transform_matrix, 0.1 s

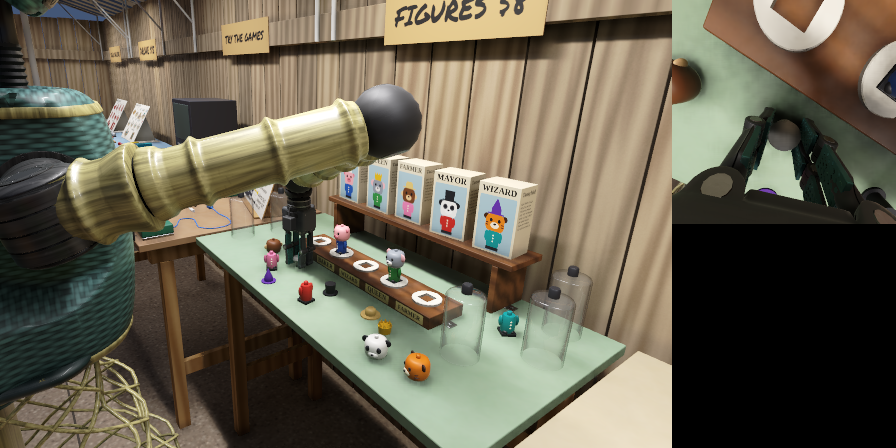R 620 53 24, 0 0 -100, 33 -94 0, 34. Base. Camera 94 -955 505, 51 80 -32, 85 -53 2
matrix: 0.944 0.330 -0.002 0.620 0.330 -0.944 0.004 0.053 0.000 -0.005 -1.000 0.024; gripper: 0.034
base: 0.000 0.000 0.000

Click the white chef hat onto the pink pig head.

matrix: 0.944 0.330 -0.001 0.619 0.330 -0.944 0.004 0.054 0.000 -0.004 -1.000 0.030; gripper: 0.025
